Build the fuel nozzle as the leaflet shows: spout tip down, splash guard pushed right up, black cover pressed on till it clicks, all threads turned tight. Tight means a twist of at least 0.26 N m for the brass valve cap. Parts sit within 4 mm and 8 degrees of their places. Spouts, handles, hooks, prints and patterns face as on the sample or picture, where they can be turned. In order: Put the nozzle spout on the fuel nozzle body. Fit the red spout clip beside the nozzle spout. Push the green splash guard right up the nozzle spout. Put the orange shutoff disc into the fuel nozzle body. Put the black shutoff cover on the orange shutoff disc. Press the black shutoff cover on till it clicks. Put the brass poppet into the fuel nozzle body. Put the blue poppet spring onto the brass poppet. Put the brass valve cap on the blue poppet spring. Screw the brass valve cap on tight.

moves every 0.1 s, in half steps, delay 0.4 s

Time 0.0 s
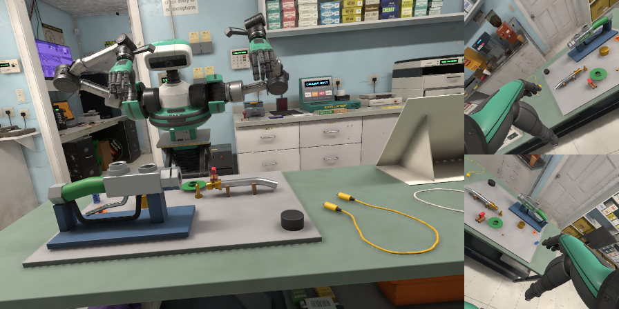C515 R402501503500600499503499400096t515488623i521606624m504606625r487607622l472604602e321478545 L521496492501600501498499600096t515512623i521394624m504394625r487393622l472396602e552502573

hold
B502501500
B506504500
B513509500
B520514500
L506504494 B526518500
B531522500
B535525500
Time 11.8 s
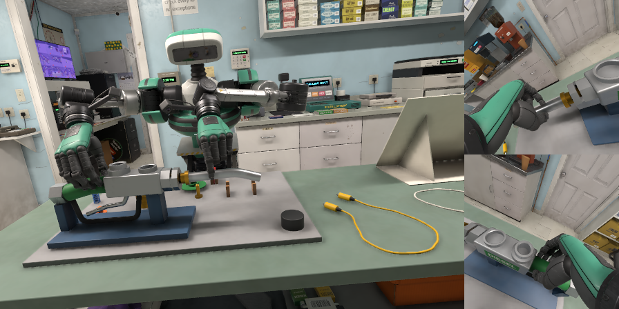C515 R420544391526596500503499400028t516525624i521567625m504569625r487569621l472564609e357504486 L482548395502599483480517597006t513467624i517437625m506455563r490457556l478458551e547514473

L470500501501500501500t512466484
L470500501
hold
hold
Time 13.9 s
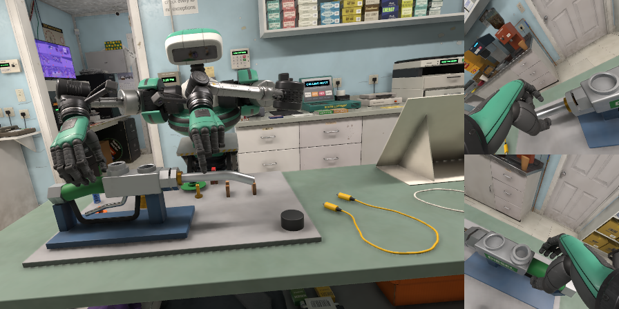C515 R418537391526596501503500400057t515511624i521582625m504583625r487584621l473583609e357502487 L478541394502599483479517596026t514481625i515425626m506456570r490459561l478460555e543511472

R500498500
Ll500499501
hold
hold
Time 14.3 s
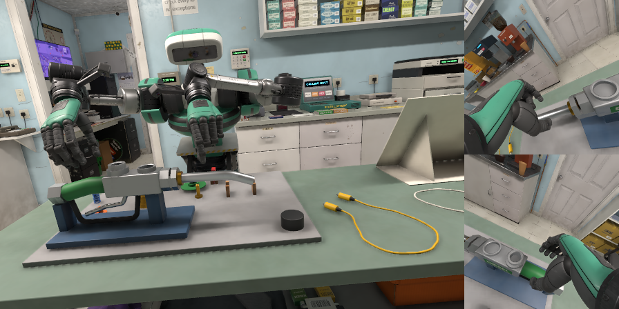C515 R415530391526596500502499400058t514510625i521583625m504583625r488584621l472586609e357499487 L478538394503599483479517596025t515481624i515425626m506457574r490460565l479462558e543509472

hold
Rt501496500i499505501m500492498r500496499
Rt501488500i497513501m501477485r500481492l502487500
Rt500482499i495516500m502463463r501461472l505465490
Rt500482498i495516498m502472457r502463457l506455466
Rm501487471r502479459l503470454
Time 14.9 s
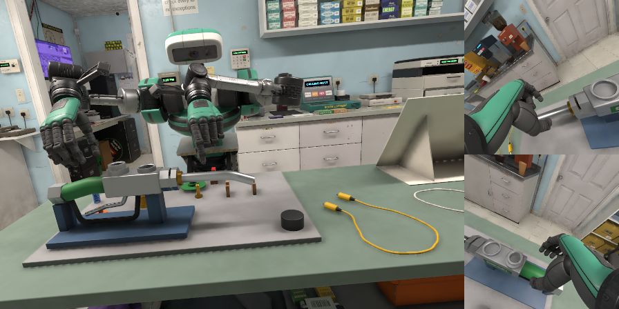C515 R415530391526597500502499400058t515510625i521584625m504583625r488583621l472586609e357499487 L478538394503599483479517596025t515481624i515425626m506457574r490460566l479461560e543509472

Rm501497489r501495475l501490466
Rm500499494l500502486
Rr500501495l501501495
Rr500500498l501500498
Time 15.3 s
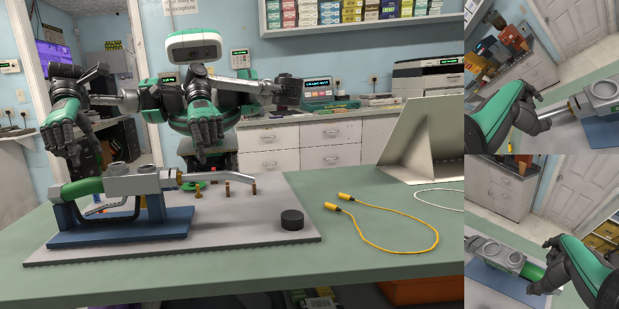C515 R415530391526597500502499400069t515490624i516604624m506545584r489541584l478541586e357499487 L478539394503599483479517596025t515481624i515425626m506457574r490460566l479461560e543509472

Rr500500499l500500498
Rl500500499
hold
hold
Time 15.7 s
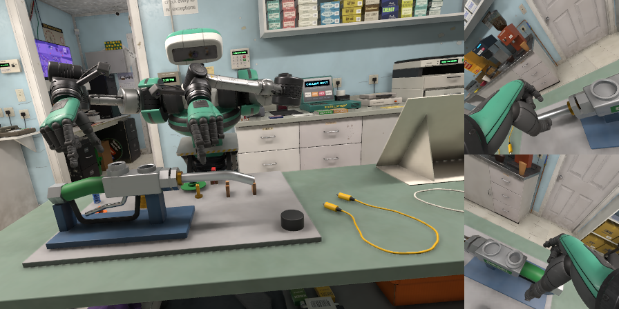C515 R415530391526597500502499400071t515488623i515604624m506543575r490540567l479539561e357499487 L478539394503599483479517596025t515481624i515425626m506457574r490460566l479461560e543509472

R513496513501500501500t500508502i500497501 L517500509503510500500t500504500i500497500
R528494529501500504500t500514501i500491501 L535502519504520499500t500509500i500491500
R550490551500500506500t500515501i500488501 L563504530507532499500t500514500i500486500
R564488568500500508500t500511500i500491500 L580508542509544497500t500517500i500484500
R571496578500500508500t500511500i500495499 L594508547509552497500t500518500i500484499
R576506580501500510500t500505500i500493499 L597510550510556499500t500515499i500486498e604506580
